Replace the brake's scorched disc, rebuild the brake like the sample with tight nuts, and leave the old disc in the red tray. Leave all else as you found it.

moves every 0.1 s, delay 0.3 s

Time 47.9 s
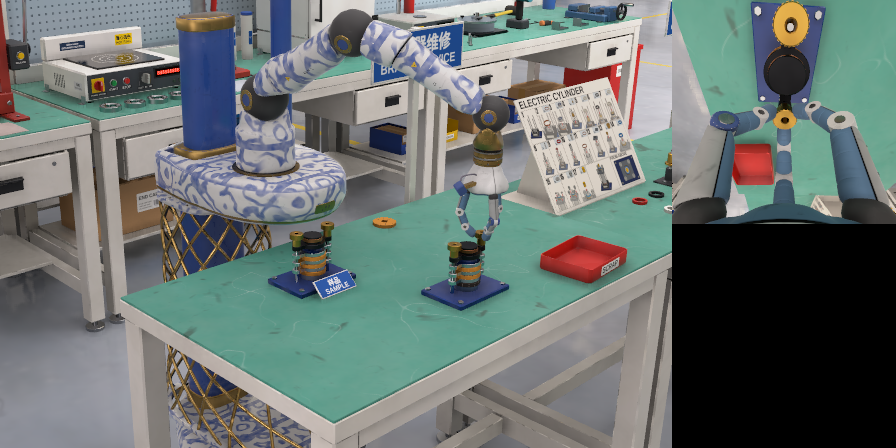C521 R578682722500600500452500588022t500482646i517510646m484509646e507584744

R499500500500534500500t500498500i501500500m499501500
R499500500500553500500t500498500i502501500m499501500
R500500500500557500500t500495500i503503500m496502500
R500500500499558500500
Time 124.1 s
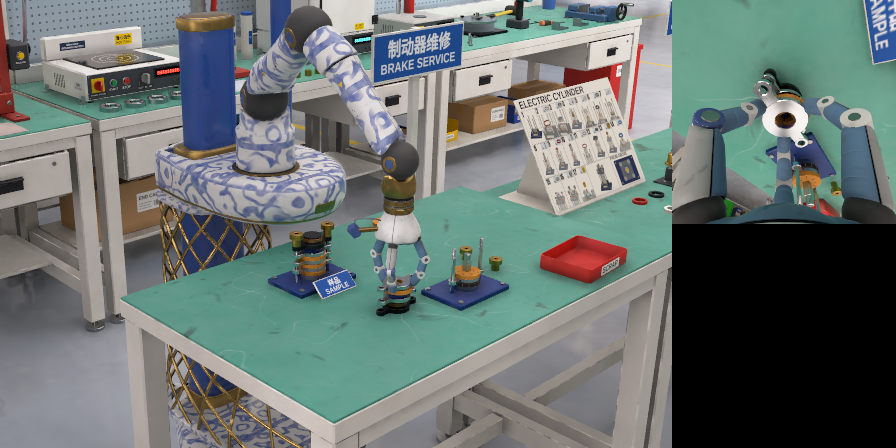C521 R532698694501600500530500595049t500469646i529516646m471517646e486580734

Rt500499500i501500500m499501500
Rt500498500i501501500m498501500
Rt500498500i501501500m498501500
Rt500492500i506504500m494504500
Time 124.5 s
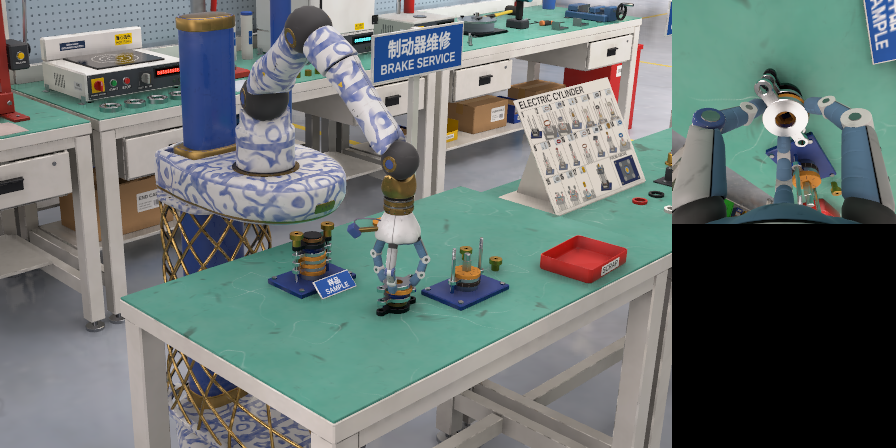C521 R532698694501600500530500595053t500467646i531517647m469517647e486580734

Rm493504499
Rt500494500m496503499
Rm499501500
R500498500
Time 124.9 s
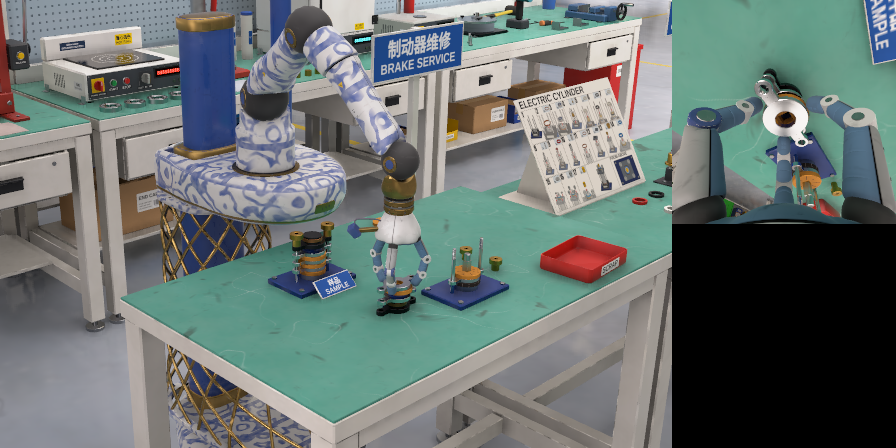C521 R532698694501600500530500595065t500461646i535520647m464520647e486580734

R499493500
R500486501t500498500m499500500
R503477502
R510470505
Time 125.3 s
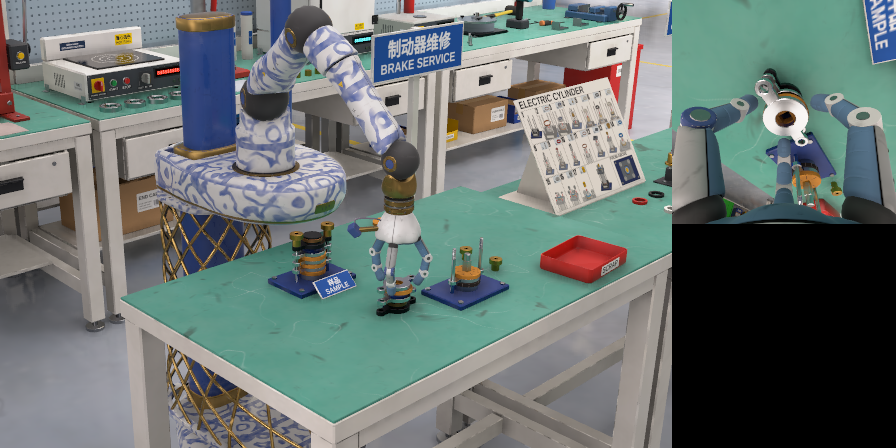C521 R532697694501600500530500595069t500458646i537521647m463521647e486579734

R522466512
R534468519
R544477523
R548486525
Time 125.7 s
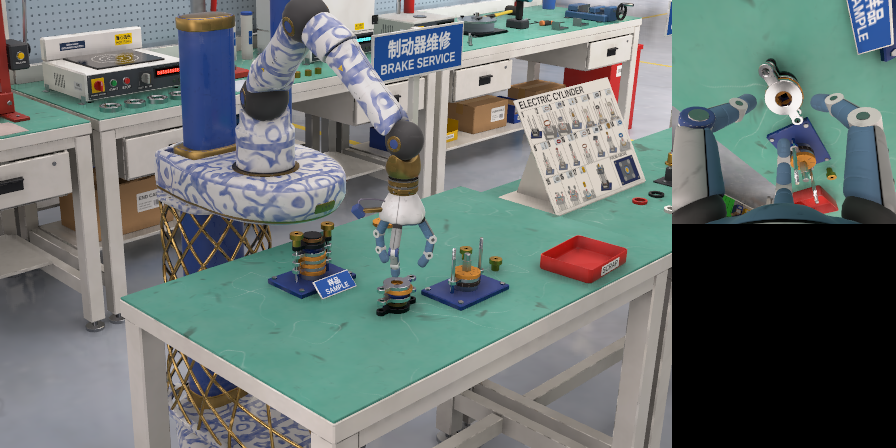C521 R536684697501600500530500595070t500457646i537521647m462521646e486573739

R549492526
R546495525
R537500520
R527506514
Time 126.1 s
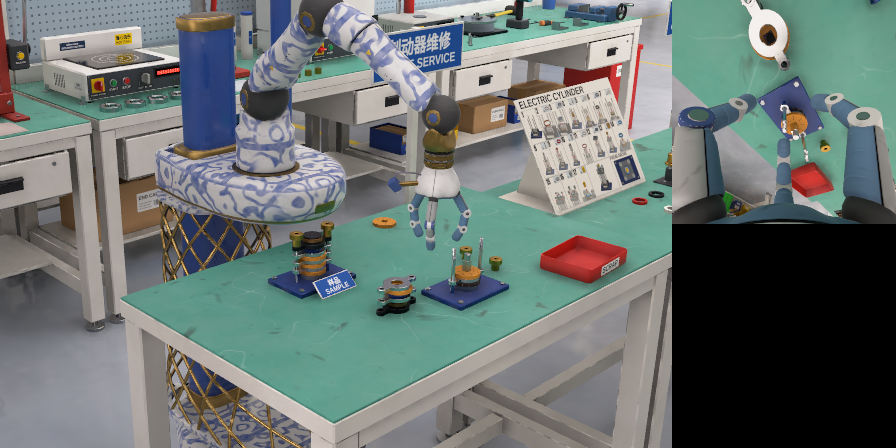C521 R557677708501600500530500595070t500457646i537521647m462521646e496574745

R514516508
R505522503
R500524500
R499523500
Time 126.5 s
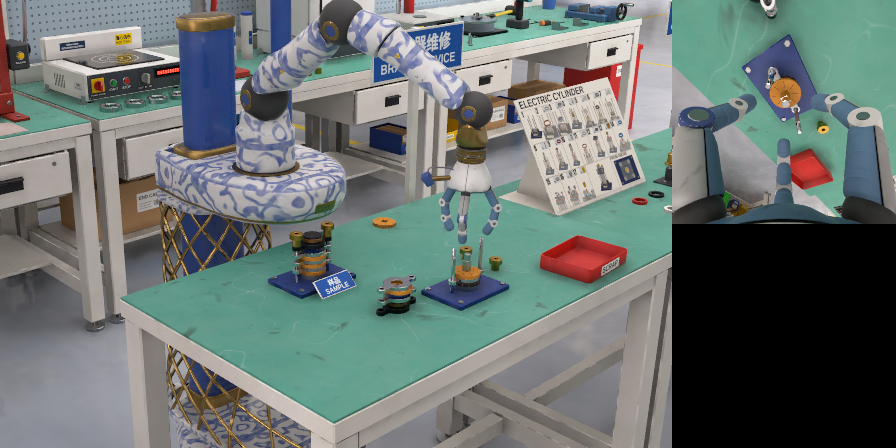C521 R569680714500600500530500595070t500457646i537521647m462522646e504579746

R500523500
R500523500
R500522500
R500520500t500504500i496497499m504498500
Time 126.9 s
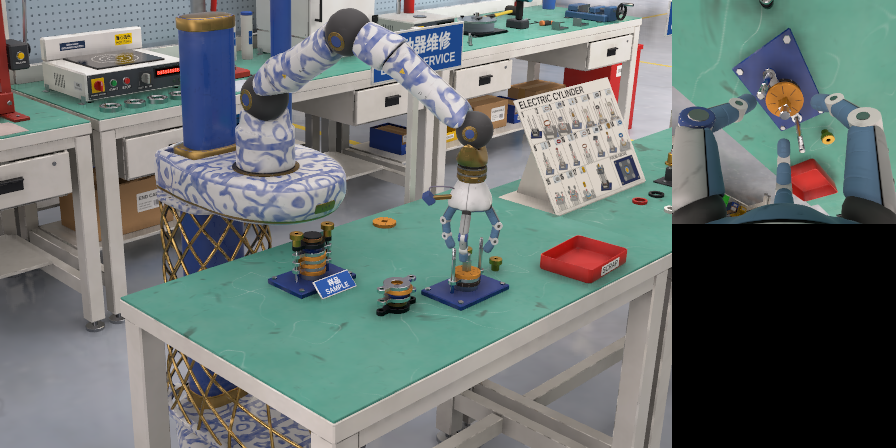C521 R569691715500600500530500595070t500457646i537521647m462522646e507584744

R500515499
R499509500t500504500i495497500m504498500
Rt500504500i496498500m504498500
R500501500t500504500i496498500m504498500
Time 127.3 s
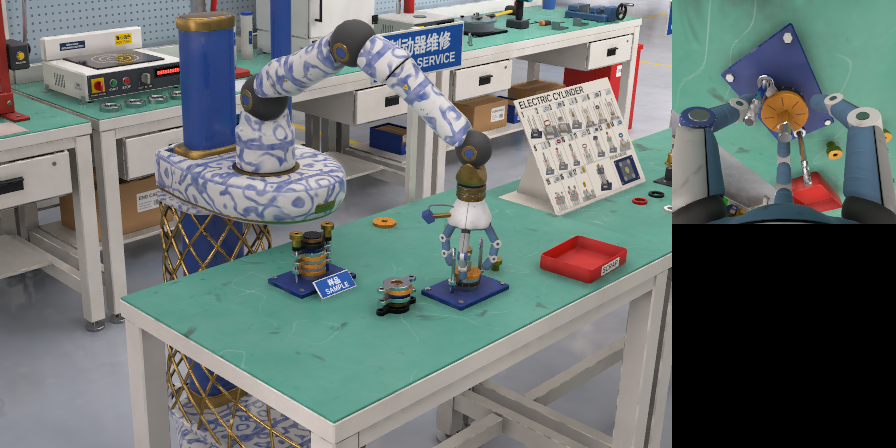C521 R569699714501600500530500595065t500459646i534520646m464520647e509588742

Rt500504500i496498500m504498500
Rt500504500i500501500m500501500
Rt500504500m499500500
Rt500499500i499500500m501500500
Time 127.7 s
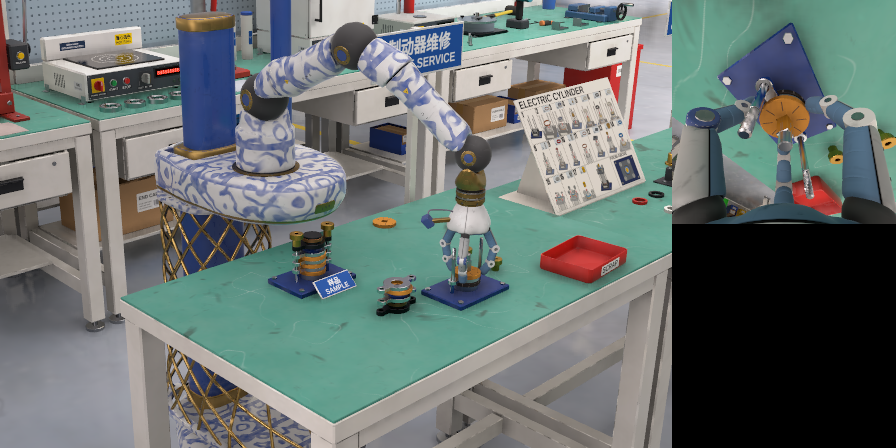C521 R569700714501600500530500595056t500465646i531518647m468518647e509589742

Rt500503499i492495498m508495498
Rt500508498i486491496m515492496
Rt500513496i482490494m518490494
R500499500
R500494500
R500487500
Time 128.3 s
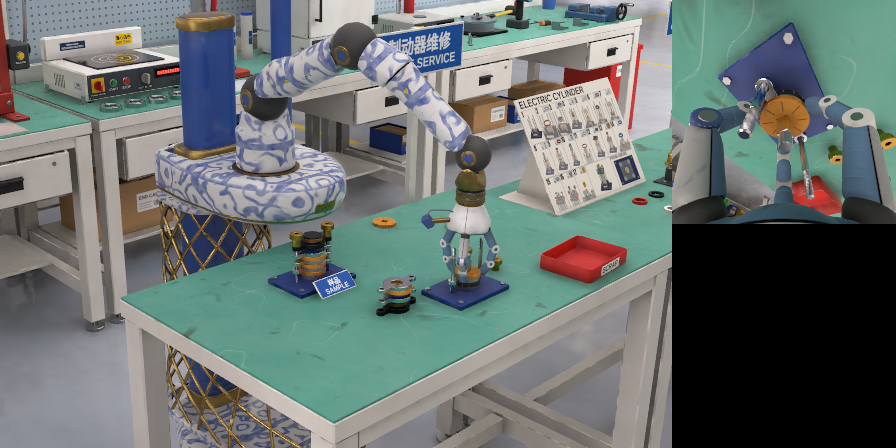C521 R569700714501600500530500595053t500467646i530517646m469518646e509589742

R500481500
R500476500
R500474500
R499473500
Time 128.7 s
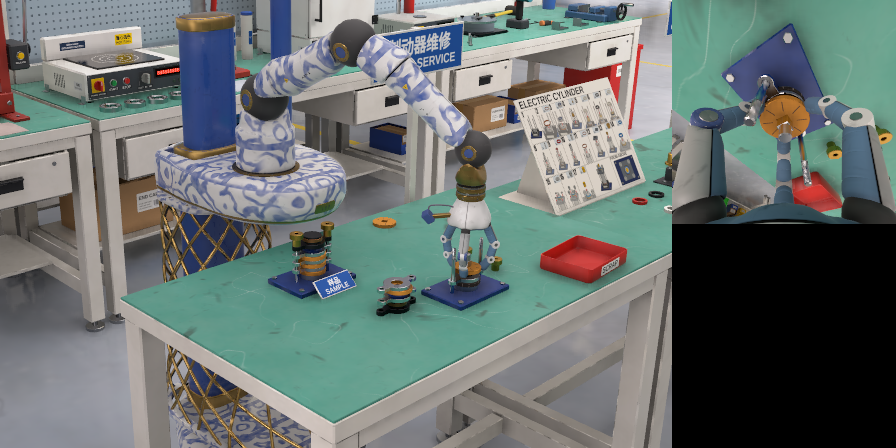C521 R569695714501600500530500595053t500467646i530517646m469518646e508586743

R499473500
R498474499
R489480494
R478487488
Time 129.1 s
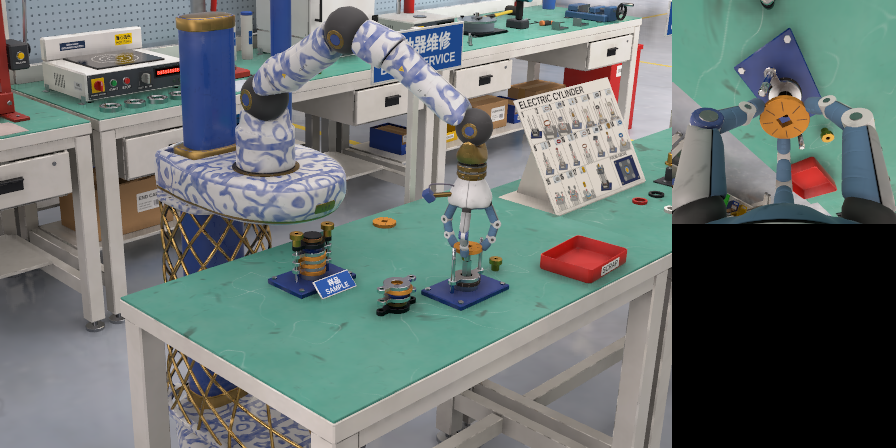C521 R569684714501600500530500595053t500467646i530517646m469518646e505580746

R465495482
R455500476
R450505474
R450510474
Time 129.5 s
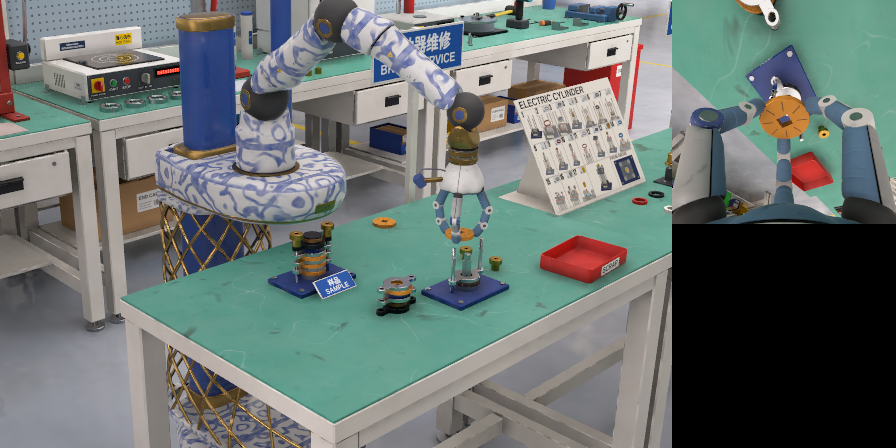C521 R560678709501600500530500595053t500467646i530517646m469518646e498574745

R457518477
R465526482
R477524488
R486517493
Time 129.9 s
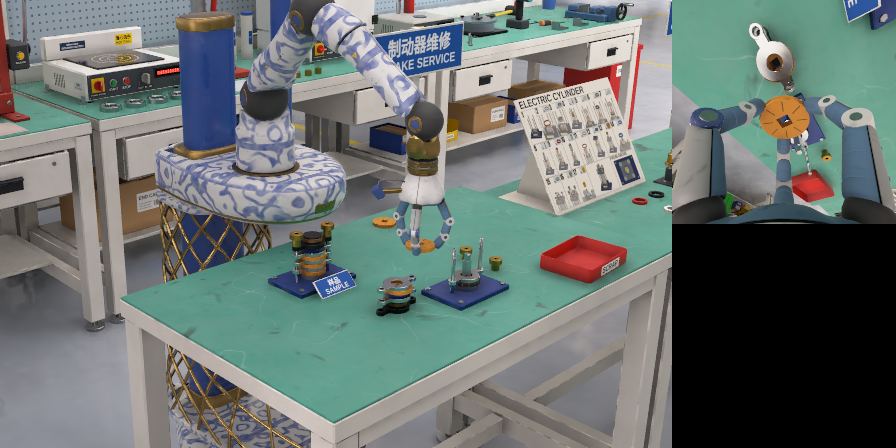C521 R539682698501600500530500595053t500467646i530517646m469518646e486573740

R494508497
hold
R500500500i482492494
hold
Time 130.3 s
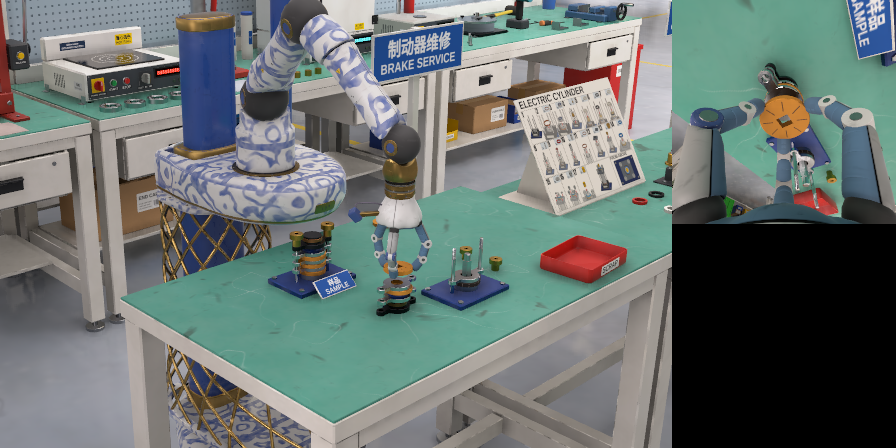C521 R532690694501600500530500595053t500467646i530517646m469518646e484576736

hold
R500502500
R500505499
R500508499
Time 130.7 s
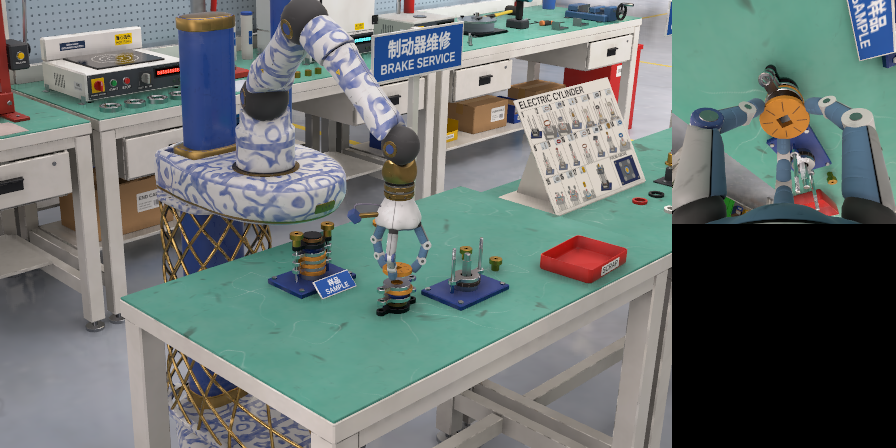C521 R532690694501600500530500595053t500467646i530517646m469517646e484576736

R500511499
R499510500
R499507500
R500504500
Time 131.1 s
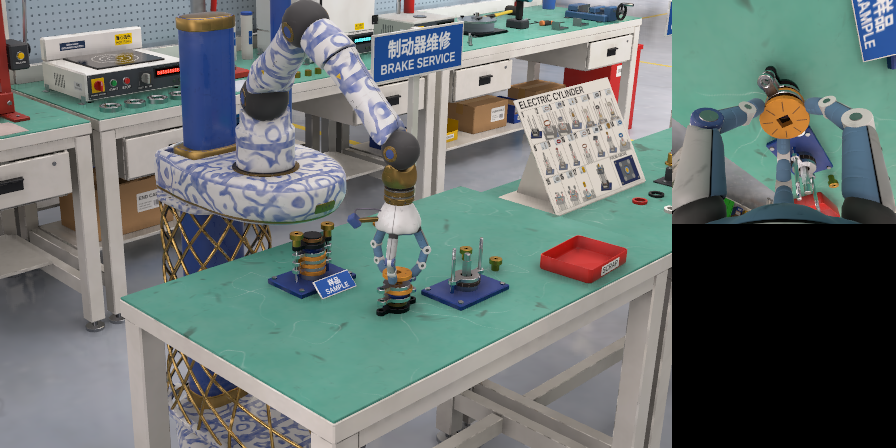C521 R532694694501600500530500595053t500467646i530517646m469517646e485578735

hold
hold
Rt500510497i485492495m516493495
Rt500504499i494497498m507497498
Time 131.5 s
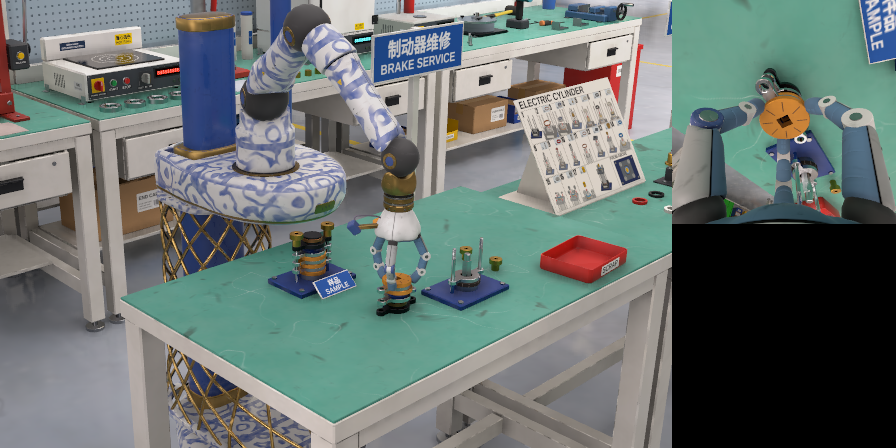C521 R532696694501600500530500595053t500467646i530517646m469517646e486579734

Rt500499500i500501500m499500500
Rt500499500i501501500m499500500
Rt500498500i501501500m499501500
Rt500498500i502501500m499501500
Rt500495500i504502500m497502500
Rt500492500i506503500m494504500
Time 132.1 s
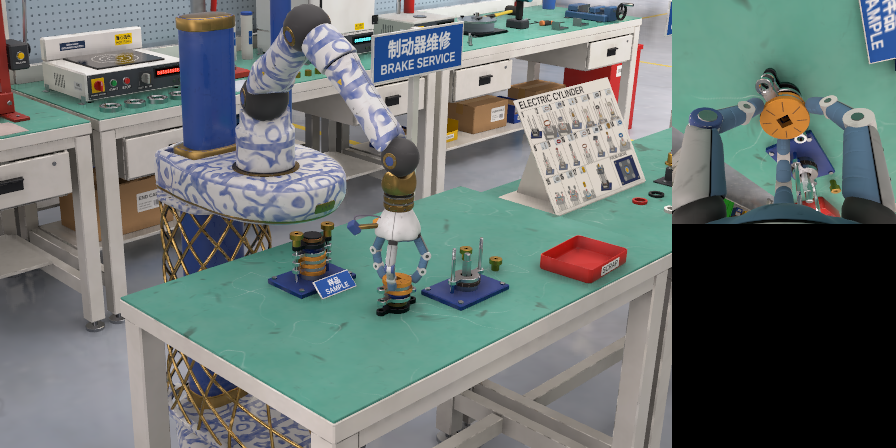C521 R532696694501600500530500595057t500465646i532519646m467519646e485579734

Rm496503500
hold
R500499500t500498501
R500494500
R500487500
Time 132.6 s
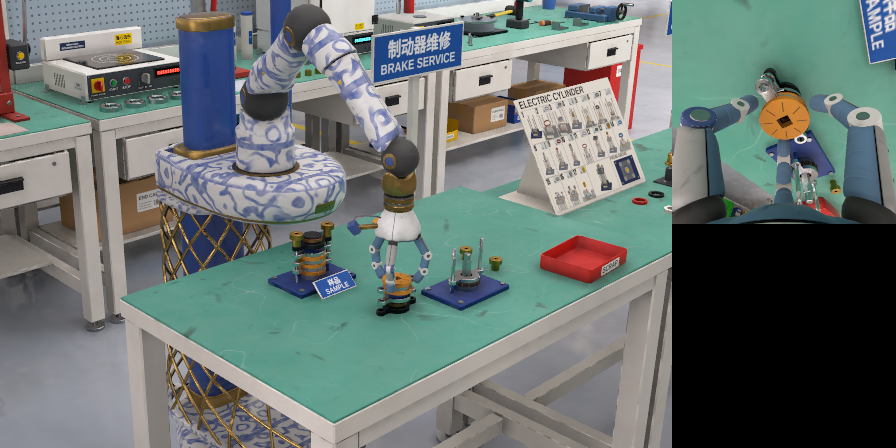C521 R532696694501600500530500595070t500457646i537521646m462522646e486579734

R503479502
R507473505
R520470511
R535471518
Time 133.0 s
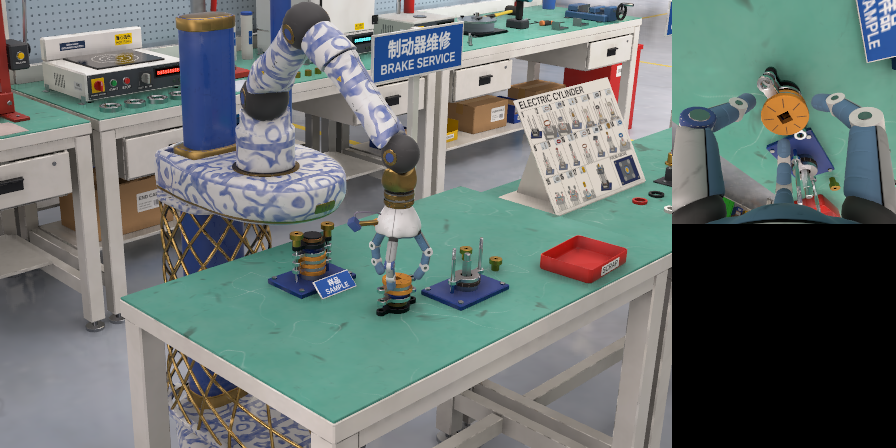C521 R532692694501600500530500595071t500456647i537522646m462522646e484576736

R545478523
R549485526
R550491527
R547494525
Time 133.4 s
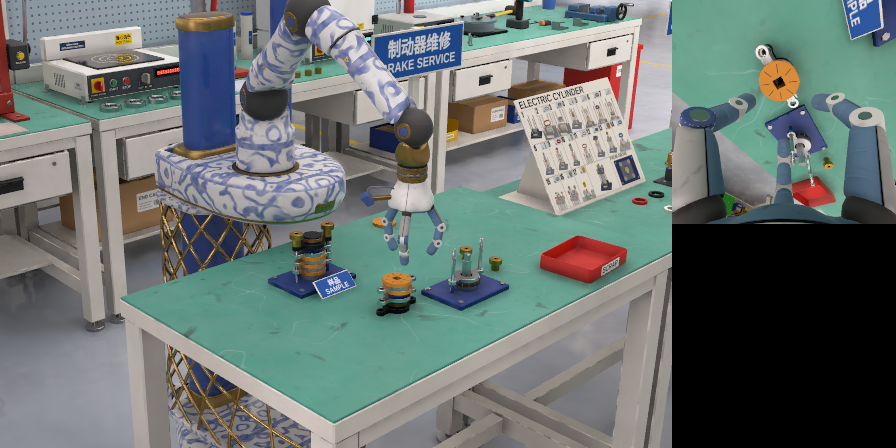C521 R543680700501600500530500595072t500456647i538522646m462522646e490572742

R538501521
R526509514
R514517508
R505522502
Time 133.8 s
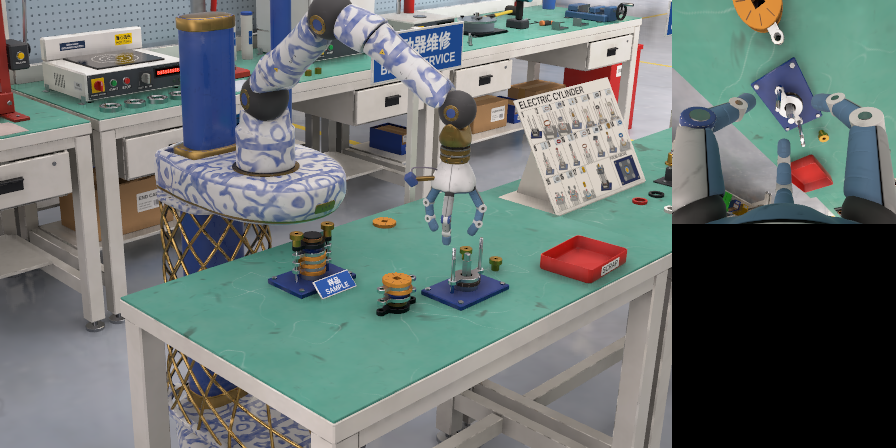C521 R564676712500600500530500595072t500456647i538522646m462522646e501576746

R500524500
R499524500
R499524500
R500524500
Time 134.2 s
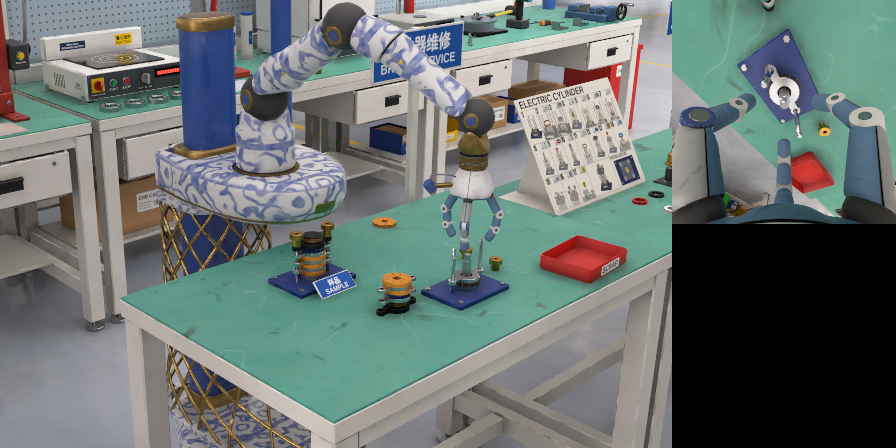C521 R570684714500600500530500595072t500456647i538522646m462522646e506581745

R500523500
R500522500t500502500i499499500m501499500
R500518500t500505500i496498500m504498500
R500512500t500505500
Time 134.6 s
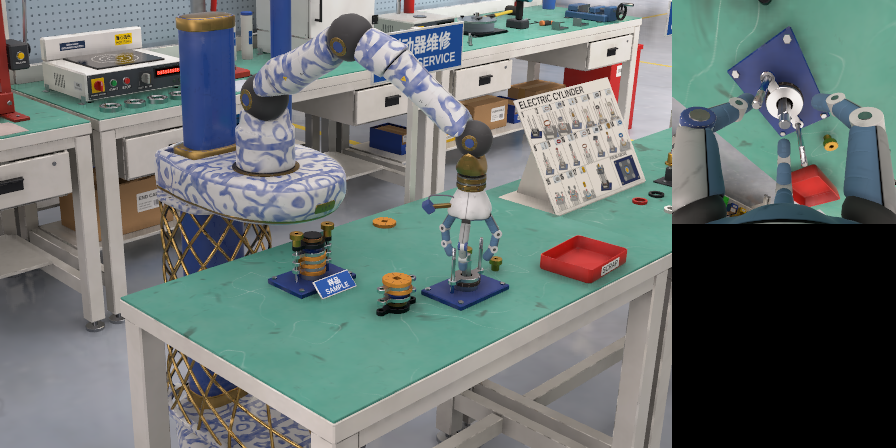C521 R569695715501600500530500595072t500456647i538522646m462522646e508587743

R499506500t500506500i496498500m504498500
Rt500506500i496498500m504498500
Rt500506500i496497500m504497500
Rt500506500i496497500m504497500
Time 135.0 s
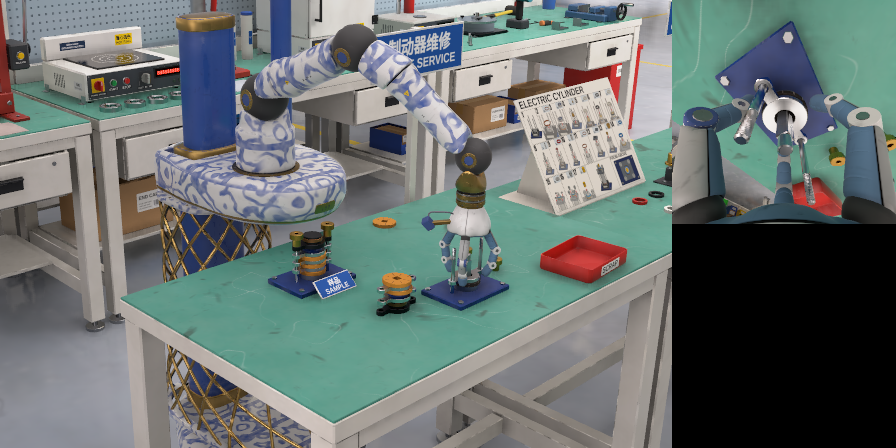C521 R569702715501600500530500595064t500461647i535520646m465520647e510590742

Rt500506500i496498500m504498500
R500500500t500501500i496498500m501500500
Rt500503499i497498499m504498499
Rt500509496i489494496m512493496
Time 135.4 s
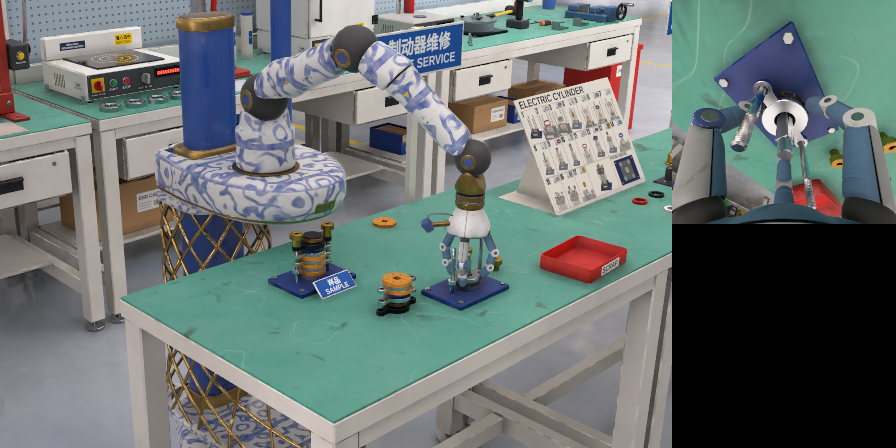C521 R569702714501600500530500595053t500468647i530517647m469518647e510590742

Rt500516494i482490493m519489493
Rt500517494i480489492m521488492
R500497500
R500490500
R500483500m521488492
R500477501t500515495
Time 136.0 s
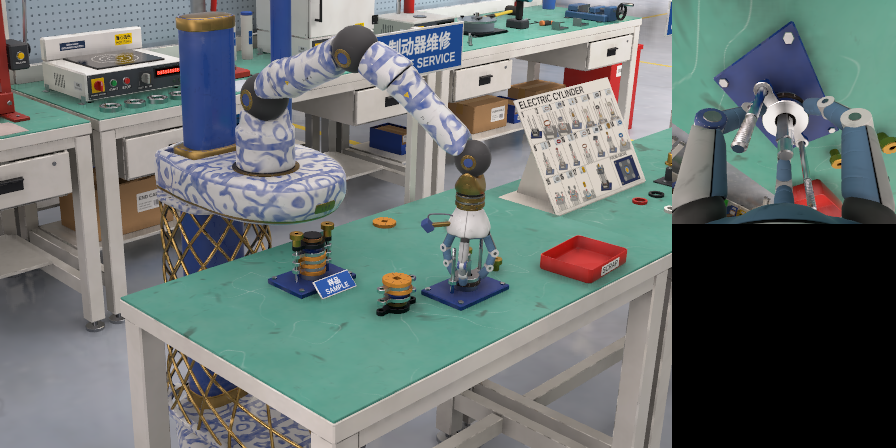C521 R569702714501600500530500595049t500470646i528516646m470517646e510590742

R500473501
R500472500
R500472500
R500472500
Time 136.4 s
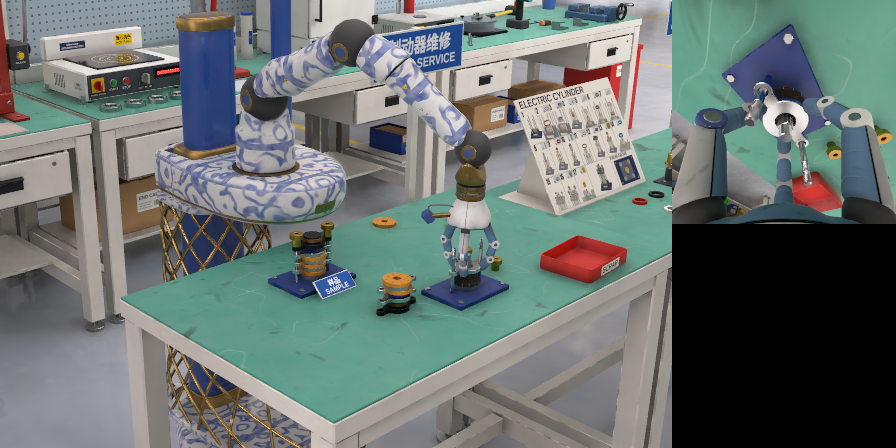C521 R569694714501600500530500595049t500470646i528516646m470517646e507585744

R496475498
R488479494
R477485488
R463494481
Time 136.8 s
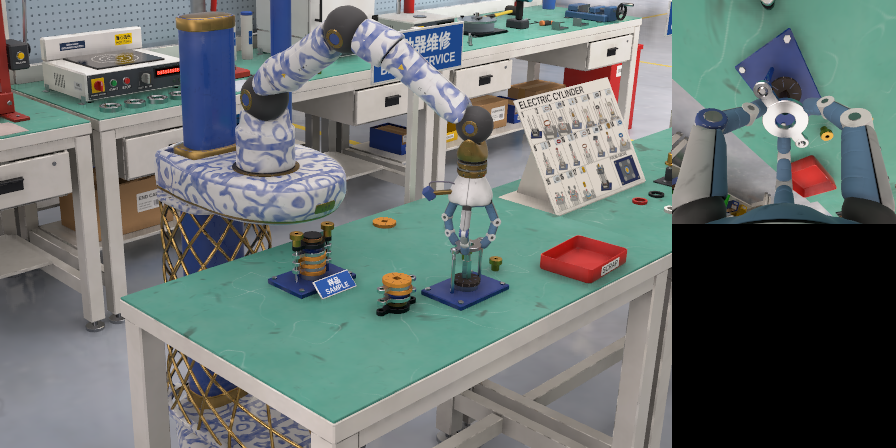C521 R569682714501600500530500595049t500470646i528516646m470517646e504579746

R454501475i480491493m520487492
R449505472
R451510475
R456518478
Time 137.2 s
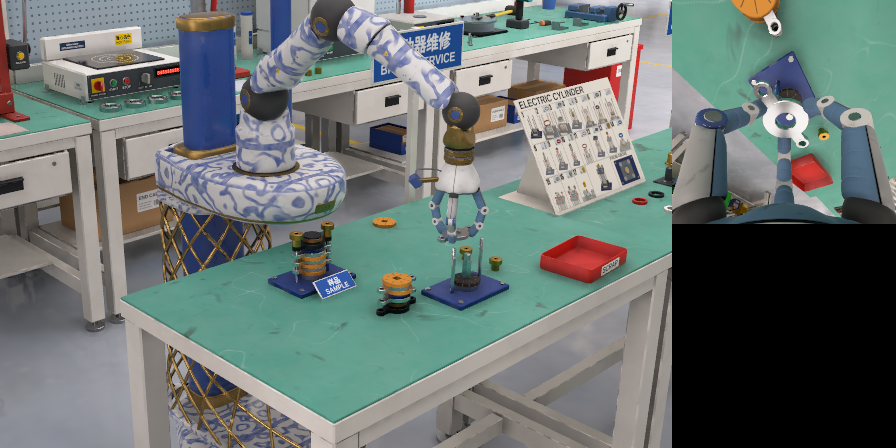C521 R557678708501600500530500595049t500470646i529516646m470517646e494573744

R467522483
R478518488
R488510494
R495504498
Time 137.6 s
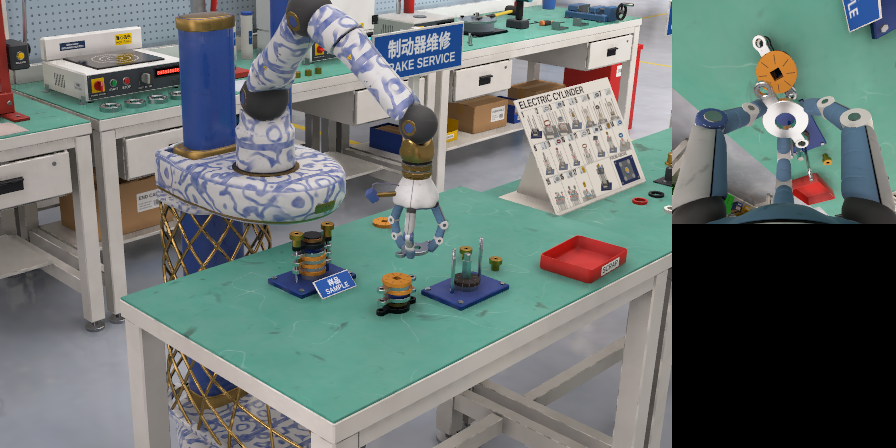C521 R536684697501600500530500595049t500470646i528516646m470517646e485574738

hold
R500499500
hold
hold
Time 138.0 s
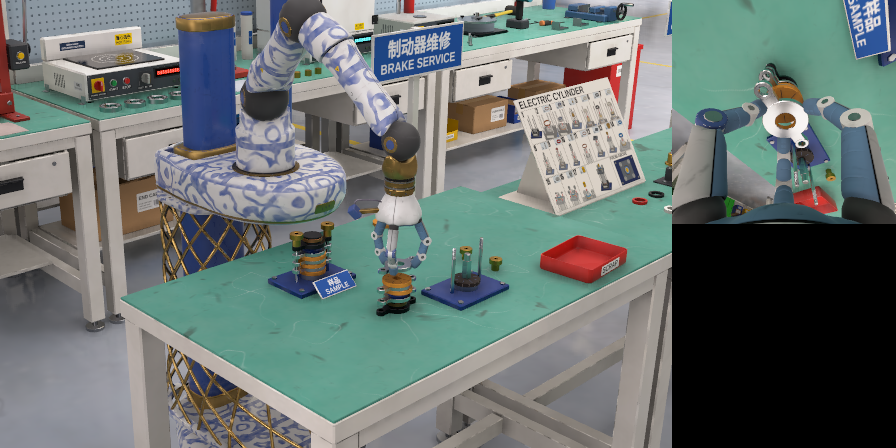C521 R532688694501600500530500595049t500470646i528516646m470517646e483575737

hold
Ri480491492m521488492
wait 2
R500502500
R500506499
R500509499
R499511500
R499509500
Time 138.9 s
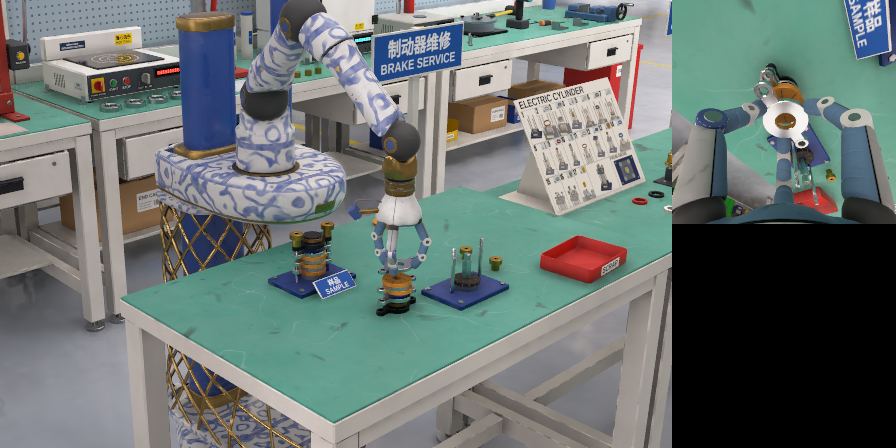C521 R532689694501600500530500595049t500470646i528517646m470517646e484575737

R500506500
Rt500514495m522489491
hold
hold
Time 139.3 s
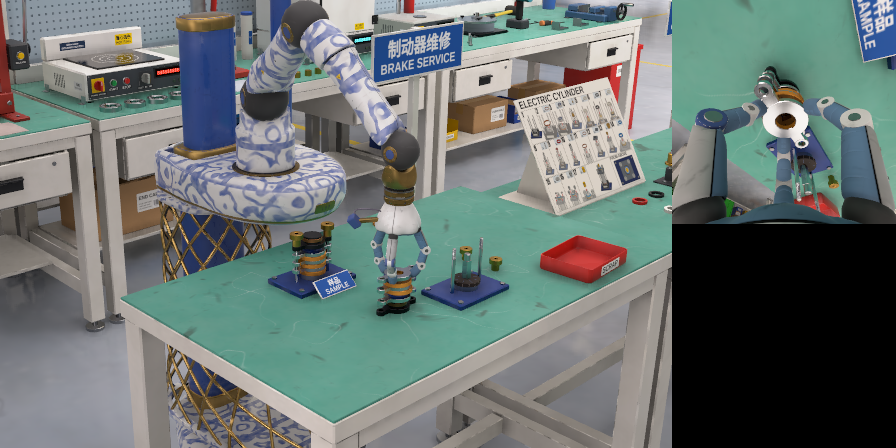C521 R532694694501600500530500595049t500470646i528517646m470517646e485578735

Rt500511496i485493494m516491494
Rt500504499i495498499m506497499
R500501500t500499500i501500500m499500500
Rt500499500i501500500m499500500
Rt500498500i501501500m499501500
Rt500498500i501501500m499501500
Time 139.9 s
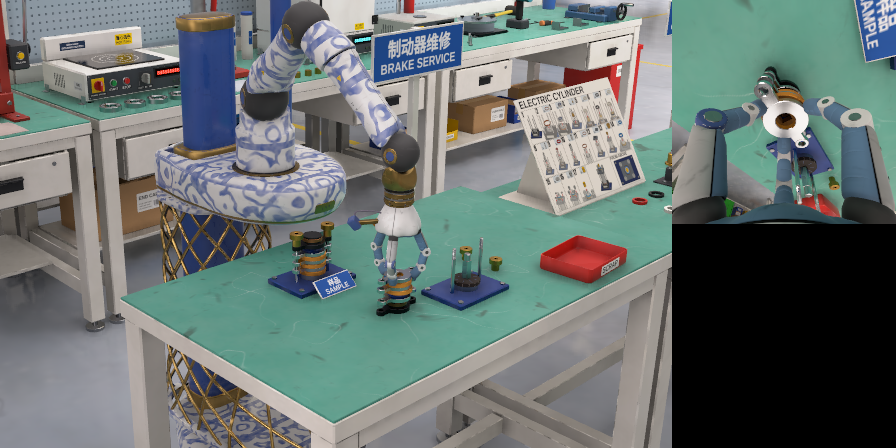C521 R532694694501600500530500595050t500470646i529517646m469518647e485578735

Rt500492500i504503500m496503500
Rt500489500i507504500m494503500
Ri505502500m496502500
Rt500496500i502501500m499500500
R500498500t500500501
